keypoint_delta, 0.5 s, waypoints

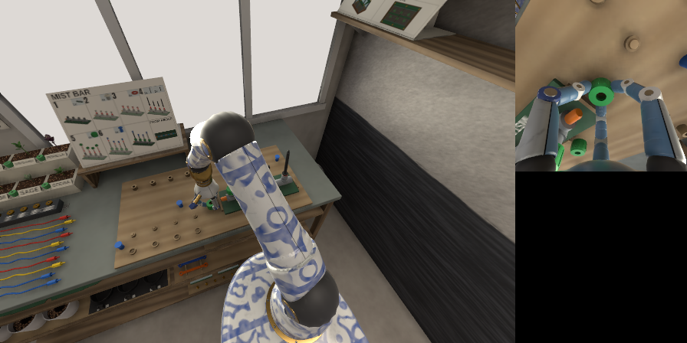R -194 724 458, -1 100 0, -64 -1 77, 32, tips 0 -24 146, 21 12 146, -21 12 146. Base. Camera 1515, 0 75 66, 100 0 0

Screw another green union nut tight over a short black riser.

R500480500491500510510500488t500511495i485491493m516492493
